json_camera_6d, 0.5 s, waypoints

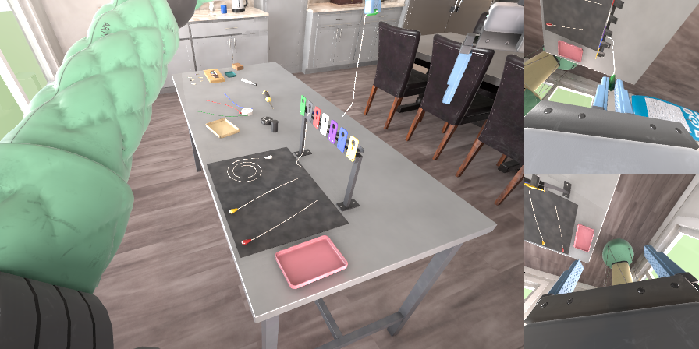R 341 -104 400, 1 78 62, 84 33 -43, 110. L 266 -401 659, 10 86 50, 86 -32 39, 12. Camera 657, -1 -78 -62
{"right": {"position": [0.341, -0.104, 0.400], "rotation": [0.541, -0.525, 0.657, 0.841, 0.332, -0.427], "gripper": 0.110}, "left": {"position": [0.266, -0.401, 0.659], "rotation": [-0.497, -0.391, 0.775, 0.862, -0.323, 0.390], "gripper": 0.012}}

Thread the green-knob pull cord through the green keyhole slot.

{"right": {"position": [0.341, -0.104, 0.400], "rotation": [0.540, -0.525, 0.658, 0.842, 0.332, -0.426], "gripper": 0.110}, "left": {"position": [0.221, -0.473, 0.756], "rotation": [-0.505, -0.427, 0.750, 0.854, -0.375, 0.361], "gripper": 0.009}}
